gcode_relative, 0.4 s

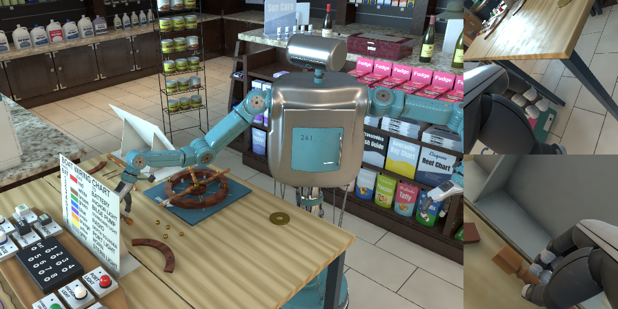R 374 -743 61, -1 0 -100, 78 -63 -1, 11, tips 16 33 124, 21 59 125, 4 60 126. L 400 380 117, 1 0 -100, -27 96 -1, 49, tips 16 -15 124, 22 -78 125, 4 -79 125. Base. Camera 1620 -204 991, -88 -8 -47, -8 100 -3

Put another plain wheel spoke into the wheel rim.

T1 G91 G1 X-0.4 Y0.3 Z-0.1 A0.0 B0.0 C0.0 S0.0
T2 G91 G1 X0.0 Y0.0 Z0.0 A0.0 B0.0 C0.0 S48.7
